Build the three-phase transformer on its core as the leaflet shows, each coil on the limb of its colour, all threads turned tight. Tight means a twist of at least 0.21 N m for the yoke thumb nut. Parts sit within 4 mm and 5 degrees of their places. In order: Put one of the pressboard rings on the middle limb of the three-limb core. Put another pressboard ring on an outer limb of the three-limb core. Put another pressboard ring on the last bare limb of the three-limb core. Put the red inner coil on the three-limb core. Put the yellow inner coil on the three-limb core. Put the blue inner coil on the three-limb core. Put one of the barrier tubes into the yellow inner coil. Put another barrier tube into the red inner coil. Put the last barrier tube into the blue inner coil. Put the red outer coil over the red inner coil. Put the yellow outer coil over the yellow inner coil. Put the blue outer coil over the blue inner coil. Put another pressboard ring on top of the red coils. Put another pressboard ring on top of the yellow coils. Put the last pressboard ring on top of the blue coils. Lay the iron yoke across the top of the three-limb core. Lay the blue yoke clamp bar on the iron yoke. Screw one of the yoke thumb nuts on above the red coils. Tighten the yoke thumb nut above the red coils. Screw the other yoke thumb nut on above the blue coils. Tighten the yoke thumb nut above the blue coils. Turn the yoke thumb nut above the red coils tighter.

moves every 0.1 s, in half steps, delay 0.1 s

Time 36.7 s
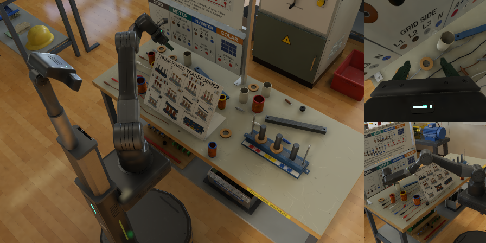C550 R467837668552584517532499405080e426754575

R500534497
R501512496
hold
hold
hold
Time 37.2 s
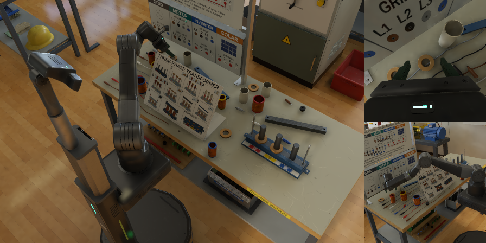C550 R467844668552584517532499405080e426756576

R504514499
R508532500503500500500
R511542500
R511540500
R507536499
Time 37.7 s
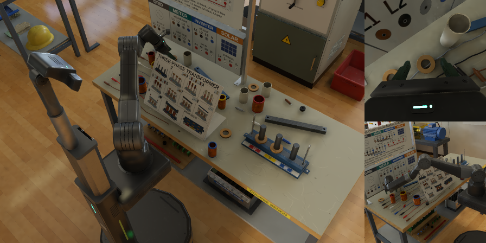C550 R469852669552583518532500405080e427761578

R503526497
R500514497
hold
hold
R500496497500500500465
hold
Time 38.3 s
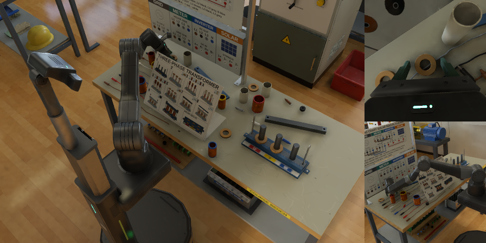C550 R469856669552583518532500405080e427764579

hold
hold
hold
hold
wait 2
R500472497
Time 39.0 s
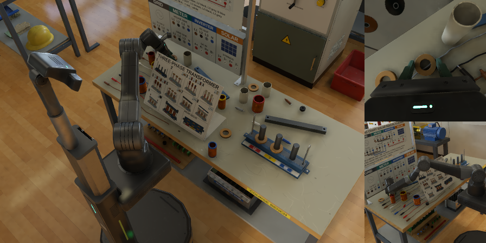C550 R469856669552584518532500405057e427764579

R500442497
R500412497
R501398496
R500388497
R500386497
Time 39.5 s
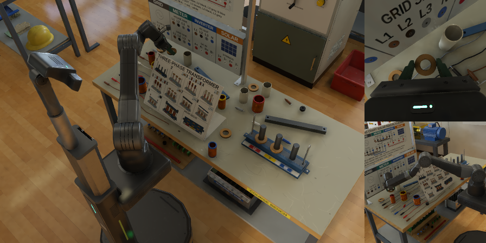C550 R469837669552583518532501405057e427751574

R500386497
R501386496
R501386496
R501386496
R507388487500508500500
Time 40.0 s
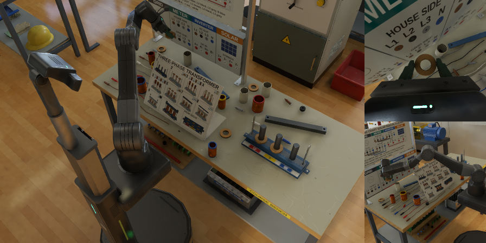C550 R470803669552584518532500405057e427741568

R515394476500516500500
R525418463500526500500
R531442452500536500500
R532468448499540499500
R532482448499538499500
